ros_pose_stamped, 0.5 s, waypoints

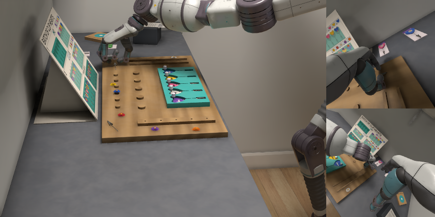R 537 -547 283, 0 0 -100, 100 0 0, 119, tips 21 -14 152, 30 130 154, 6 130 155. L 780 -468 27, 6 -4 -100, -96 27 -7, 7, tips 24 -38 134, 26 -78 136, 8 -54 93. Camera 1542 1374 696, -43 -81 -40, -88 47 0
right_pose: {position: {x: 0.5374, y: -0.5466, z: 0.2830}, orientation: {x: 0.707, y: 0.707, z: 0.000, w: 0.000}}
right_gripper: {position: 0.1190}
right_thumb: {thumb_x: 0.0213, thumb_y: -0.0135, thumb_z: 0.1519}
right_index: {index_x: 0.0300, index_y: 0.1296, index_z: 0.1536}
right_middle: {middle_x: 0.0057, middle_y: 0.1303, middle_z: 0.1545}
left_pose: {position: {x: 0.7798, y: -0.4678, z: 0.0271}, orientation: {x: -0.604, y: 0.796, z: -0.033, w: 0.010}}
left_gripper: {position: 0.0074}
left_thumb: {thumb_x: 0.0239, thumb_y: -0.0383, thumb_z: 0.1335}
left_index: {index_x: 0.0264, index_y: -0.0779, index_z: 0.1359}
left_middle: {middle_x: 0.0084, middle_y: -0.0543, middle_z: 0.0926}

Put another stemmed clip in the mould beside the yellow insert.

left_pose: {position: {x: 0.7793, y: -0.4669, z: 0.0163}, orientation: {x: -0.605, y: 0.796, z: -0.034, w: 0.010}}
left_gripper: {position: 0.0067}
left_thumb: {thumb_x: 0.0240, thumb_y: -0.0395, thumb_z: 0.1333}
left_index: {index_x: 0.0264, index_y: -0.0768, index_z: 0.1348}
left_middle: {middle_x: 0.0085, middle_y: -0.0543, middle_z: 0.0921}
